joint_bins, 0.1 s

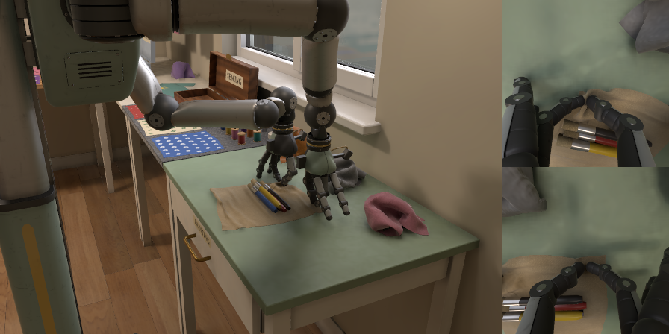R joints 90 12 -129 80 -50 6 -110, 553 -97 783, 1 2 -100, 0 -100 -2, 1, tips 0 -10 145, 23 103 129, 0 9 146, -23 97 134. L joints 24 -3 -36 77 59 -105 80, 538 63 777, 0 -2 -100, 23 -97 2, 0, tips 0 10 143, 23 -84 143, 0 -7 144, -23 -77 145. Torso joints 772. Base. Camera -33 -996 1327, 38 84 -39, 91 -41 -1

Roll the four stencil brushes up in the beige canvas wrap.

128 129 128 128 128 128 128 11 128 129 128 128 128 128 128 127 128 128 128 129 128 128 128 128 128 128 128 0 128 128 128 128 128 128 128 128 128 128 128 128 128 128 128 128
